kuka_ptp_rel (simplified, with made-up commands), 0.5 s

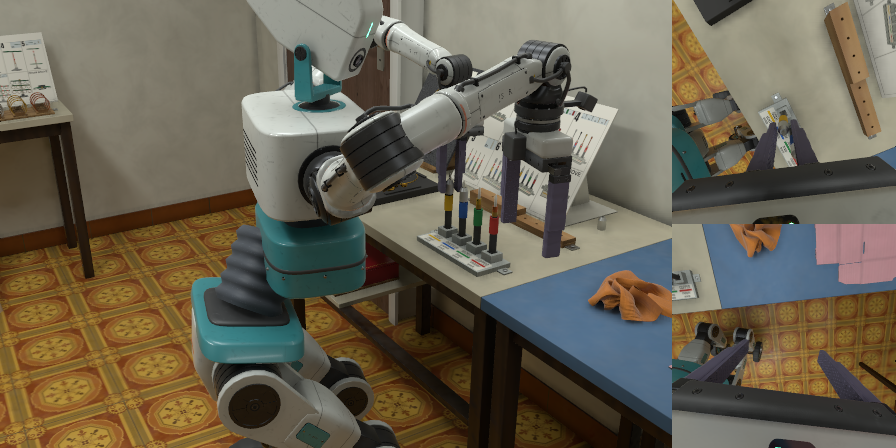R joints 13 118 12 111 126 -102 25, 306 -405 243, 0 0 -100, 0 -100 0, 128. L joints 129 30 -114 111 -59 77 157, 387 109 130, 0 0 -100, 100 -6 0, 26. Torso joints 193. Base. Camera -241 -1393 718, 22 90 -39, 97 -24 -2

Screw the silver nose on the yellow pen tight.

L: PTP_REL {A1 -0.01, A2 0.00, A3 -0.02, A4 0.01, A5 0.01, A6 0.00, A7 0.08}
L: GRIP(0.0)
